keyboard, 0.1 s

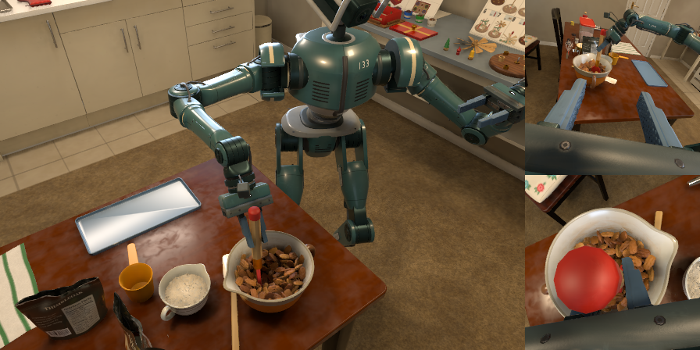R -21 710 610, 25 82 -51, -91 2 -42, 23. L 509 533 850, -93 17 -32, -33 0 95, 60. Base. Camera 922, -1 65 76, 100 1 0

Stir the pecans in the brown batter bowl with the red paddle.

R> d13 w4 i1 x23
